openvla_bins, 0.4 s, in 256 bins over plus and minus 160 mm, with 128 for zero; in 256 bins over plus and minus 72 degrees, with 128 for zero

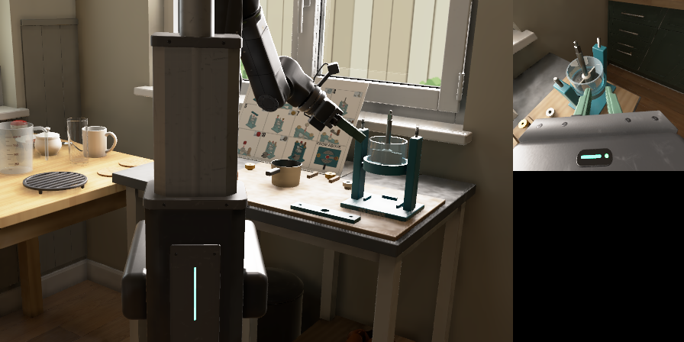R 235 -83 1452, 80 57 19, 4 27 -96, 26. Base. Camera 505, 3 -96 -27

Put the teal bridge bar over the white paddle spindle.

92 164 122 127 153 137 134 128 128 128
